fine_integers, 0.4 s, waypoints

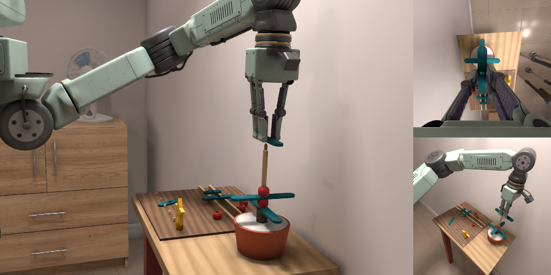R 688 -265 233, 0 0 -100, -100 -1 0, 18. Base. Camera 392 -959 353, 25 95 -18, 97 -25 3
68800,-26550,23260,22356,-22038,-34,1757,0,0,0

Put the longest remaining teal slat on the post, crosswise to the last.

68757,-26256,22824,22372,-22076,2,806,-3,-3,-1
